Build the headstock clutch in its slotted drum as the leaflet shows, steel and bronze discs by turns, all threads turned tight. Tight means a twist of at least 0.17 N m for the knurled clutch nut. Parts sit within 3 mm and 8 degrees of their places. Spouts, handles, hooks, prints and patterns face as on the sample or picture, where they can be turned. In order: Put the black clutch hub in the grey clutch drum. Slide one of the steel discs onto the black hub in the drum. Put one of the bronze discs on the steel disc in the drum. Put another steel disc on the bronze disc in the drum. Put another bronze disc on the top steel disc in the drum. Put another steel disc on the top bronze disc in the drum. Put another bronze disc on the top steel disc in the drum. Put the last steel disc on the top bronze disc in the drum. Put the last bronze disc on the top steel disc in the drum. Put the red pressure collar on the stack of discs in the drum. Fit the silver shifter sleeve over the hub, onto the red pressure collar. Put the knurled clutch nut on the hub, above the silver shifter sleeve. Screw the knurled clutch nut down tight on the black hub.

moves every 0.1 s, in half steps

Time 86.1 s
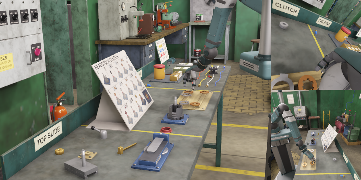C514 R570619742484598492453500588041t515508624i515585626m506543574e618487698

hold
hold
hold
R498516502
R498530502
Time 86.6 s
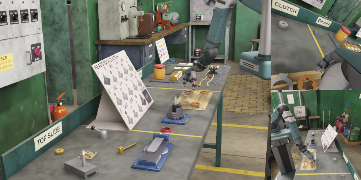C514 R571620742484598492453500588041t515508624i515585626m506543574e618488698

R498532500
R500526500
R500514500
hold
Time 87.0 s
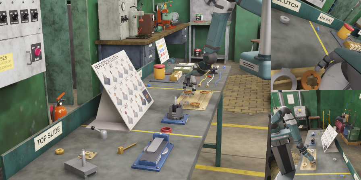C514 R570626743484598492453500588041t515508624i515585626m506543574e616493700

R500500500
hold
Rt500505500i500496500
hold
Ri500496500
Rt500504500i500496500
Ri500495500
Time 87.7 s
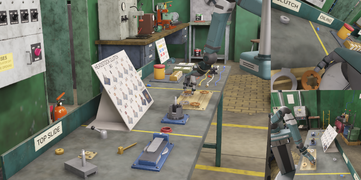C514 R570626743484598492453500588032t515514624i515579626m506543574e616493700

Rt500503500i500495500
Rt500504500i500494500
Rt500502500i500497500
Rt500503499i500496499m500500498
Rt500505499i500495499m500500497
Ri501495499m500500497
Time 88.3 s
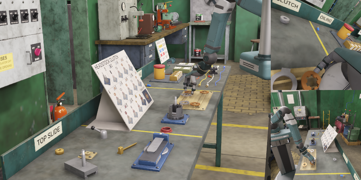C514 R570626743484598492453500588030t515515624i515576625m506543572e616493700

Rm500500497
hold
R500496498
R498476492500498500500
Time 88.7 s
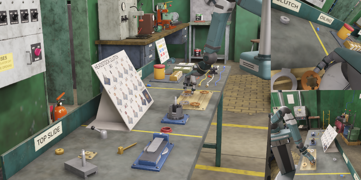C514 R570625742484598492453500588030t515515624i515576625m506543570e616492700

R496458478500496500500
R485458448500490500500
R477468419498486500500t501504500i500496500m500500499
R472474406498484500500
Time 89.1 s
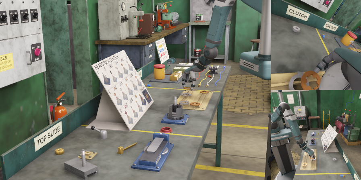C514 R568618732484598491447500585030t515515624i515576625m506543569e616484693

R470476402498482502500
R469476400498482502500
R469476400498480502500
R469476400498480500500
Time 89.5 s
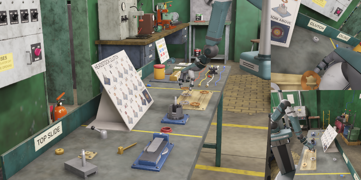C514 R561612708485598488434499575030t516515624i515576626m506543569e613478682

R471478400498480500500
R469476400498478502500
R469476400498478500500
R469476398498478500500
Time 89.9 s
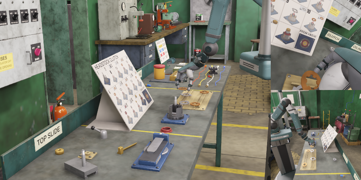C514 R556607690486598485424499565030t516515624i515576626m506543569e611473670

R469476398498478500500
R471478398496478501500
R471478398496478503500
R471480398498478502500
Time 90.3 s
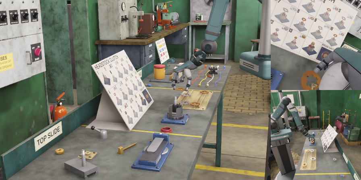C514 R549602666488598481413499550030t516515624i515576626m506543569e611469659

R469482398498478500500
R468488396498478500500
R471496398498478500500
R476512413498482500500
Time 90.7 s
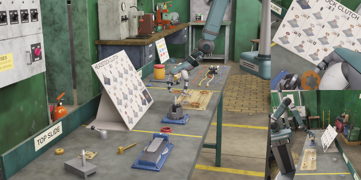C514 R542600645492597479406500535030t516515624i515576626m506543569e610468648

R482530434498488500500
R490542463498494500500
R497542486
R501526496
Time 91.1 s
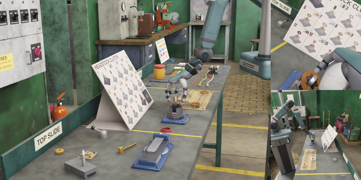C514 R540609638493597477405500531030t516515624i515576626m506543569e603475644

R502508500
hold
hold
R500510500502496500500t500507499i501493499
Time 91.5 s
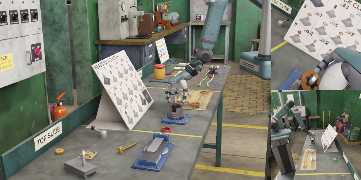C514 R541609638493597478405500531030t516515624i515576626m506543569e602476644

R498518500504494499500t500508499m500501498
R498522500504496499500
R500520500m500500497
R500522500i500493499m500500498
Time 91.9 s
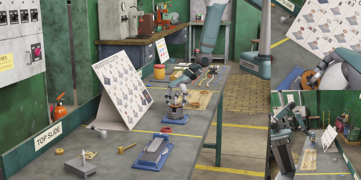C514 R540614638494598479404500528030t515515624i515576626m506544566e600479644

R500524500
R500526500
R500524500
R500516500
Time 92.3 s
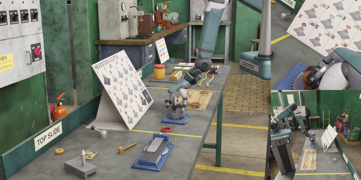C514 R540619638494598479404500528030t515515624i515576625m506544565e596484644

hold
hold
hold
hold
hold
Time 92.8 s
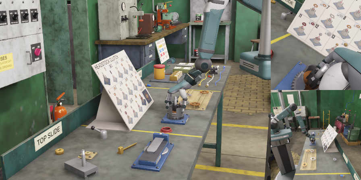C514 R540620638494598479404500528030t515515624i515576625m506544565e596484644

hold
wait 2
Rt500505500i501495500m500500499
Rt500502500i500498500m500500499
Rt500499500i500501500m500500501
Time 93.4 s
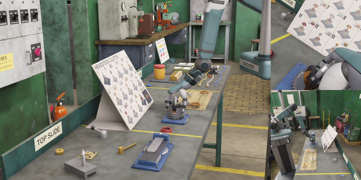C514 R540620638494598479404500528031t515515624i515577626m506544565e596484644

Rt500497500i500503500m500500501
Rt500495500i500505500
Rt500486500i500515500m500499504
Rt500489500i500513500m500500506
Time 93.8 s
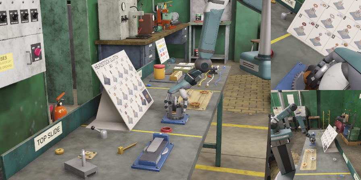C514 R540620638494598479404500528045t515506624i515587626m506544568e596484644

Rt500493500i500508499m500500506
Rm500500505
R502500500
R502496500m500500503
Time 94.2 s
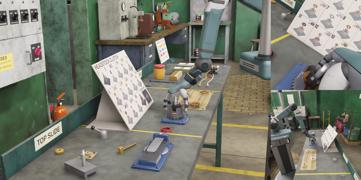C514 R540619638494598479404500528050t515502624i515591625m506543572e596484644

R500478500m500500503
R500456502m500500503
R504444511506496499500m500500501
R507448525512492498500m500500499
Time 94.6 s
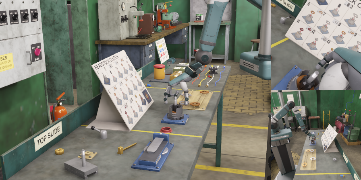C514 R541611639494598481404500527050t515502624i515592625m506543575e601477645

R510474541518486496500
R515502554524480495500
R517514562525478495500
R519516563525478495500
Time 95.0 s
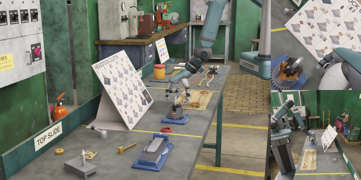C514 R544610652499600499401499512050t515502624i515592625m506543574e604475649

R519516561526478497500
R519516561526478499500
R520516565527480501500
R520516567527480501500
